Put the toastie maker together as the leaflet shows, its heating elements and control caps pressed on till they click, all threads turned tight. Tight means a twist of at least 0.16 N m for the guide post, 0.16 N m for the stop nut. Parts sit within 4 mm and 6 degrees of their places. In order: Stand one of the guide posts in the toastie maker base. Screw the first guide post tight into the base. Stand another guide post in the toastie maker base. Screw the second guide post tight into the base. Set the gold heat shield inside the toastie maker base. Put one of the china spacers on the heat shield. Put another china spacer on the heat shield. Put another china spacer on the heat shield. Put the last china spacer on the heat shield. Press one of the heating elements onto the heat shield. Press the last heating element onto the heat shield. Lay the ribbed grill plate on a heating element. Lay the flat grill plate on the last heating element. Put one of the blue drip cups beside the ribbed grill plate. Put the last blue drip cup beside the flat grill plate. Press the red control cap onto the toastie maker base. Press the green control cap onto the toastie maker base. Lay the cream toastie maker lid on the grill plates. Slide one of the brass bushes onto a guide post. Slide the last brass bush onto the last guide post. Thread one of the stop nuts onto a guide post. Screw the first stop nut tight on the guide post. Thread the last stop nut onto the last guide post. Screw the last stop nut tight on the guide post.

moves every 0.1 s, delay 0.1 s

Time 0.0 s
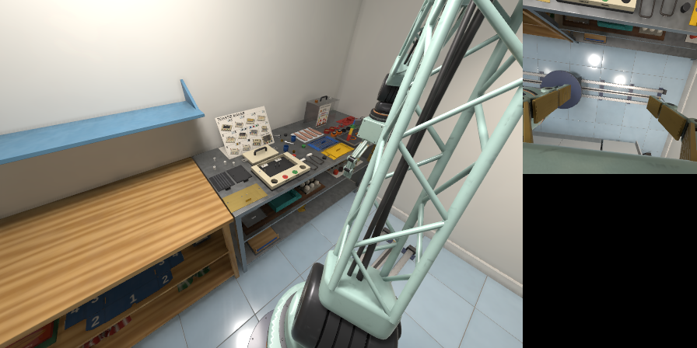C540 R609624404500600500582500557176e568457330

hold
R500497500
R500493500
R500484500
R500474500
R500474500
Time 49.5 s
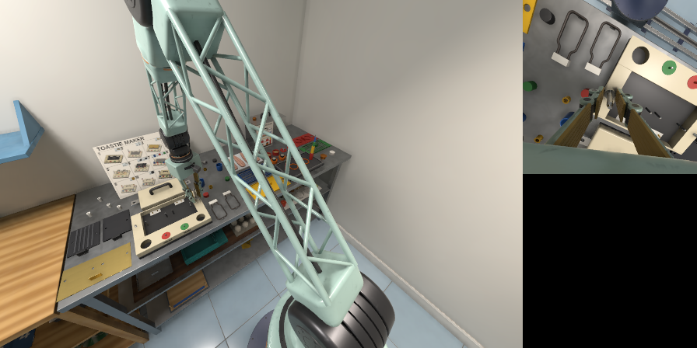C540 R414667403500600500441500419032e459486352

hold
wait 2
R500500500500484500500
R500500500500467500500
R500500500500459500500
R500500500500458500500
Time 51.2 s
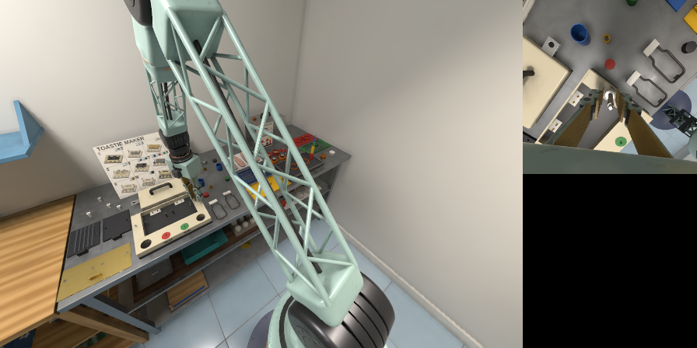C540 R414667403500600500594500465032e458486352

R500500500500459500500
R500499500500458500500
R500500500500458500500
R500500500500459500500
R500500500500459500500
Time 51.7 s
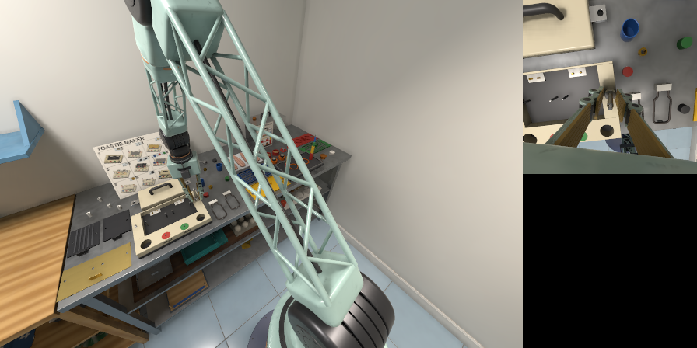C540 R414667403500600500592500540032e459486352

R500500500500459500500
R500500500500459500500
R500500500500459500500
R500500500500458500500
R499500500500459500500
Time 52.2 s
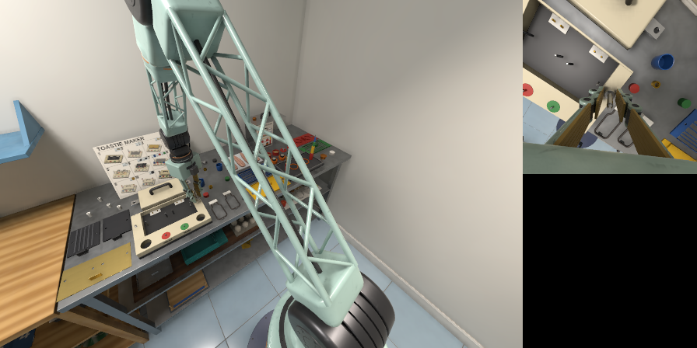C540 R414667403500600500539500592032e459486352

R500500500500459500500
R500500500500459500500
R500500500500459500500
R500500500500459500500
R500500500500459500500
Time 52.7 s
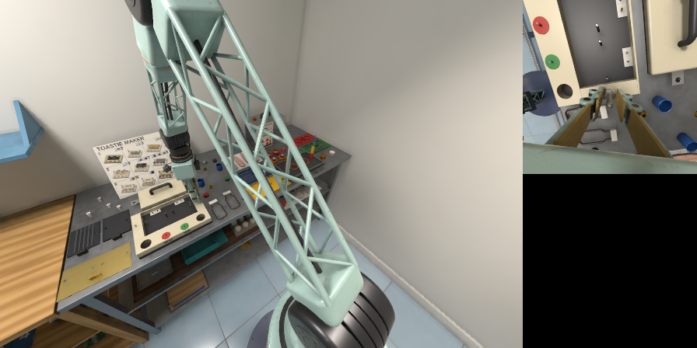C540 R414667403500600500465500594032e459486352

R500500500500459500500
R500500500500458500500
R500500500500458500500
R500500500500459500500
R500500500500459500500
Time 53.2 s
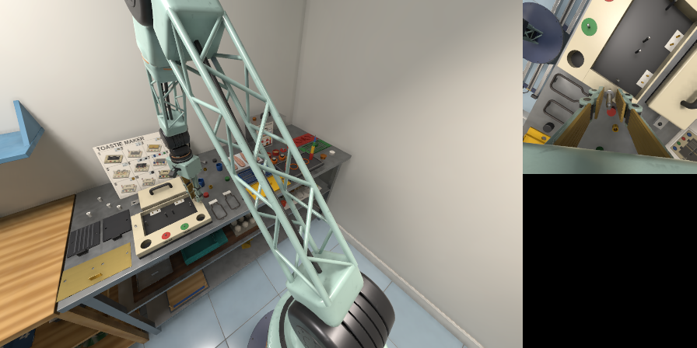C540 R414667403500600500407500536032e459486352

R500500500500459500500
R500500500500459500500
R500500500500459500500
R500500500500461500488
R500500500500473500500
